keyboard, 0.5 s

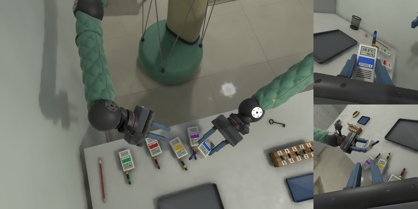R 26 687 136, 80 59 -12, -36 30 -88, 22. L 182 797 108, -76 28 -58, -63 -14 76, 44. Camera 923, 0 95 32, 100 0 0

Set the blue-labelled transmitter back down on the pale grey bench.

R> s1 L> d33 f29 w22 i14 q22 l6 x10
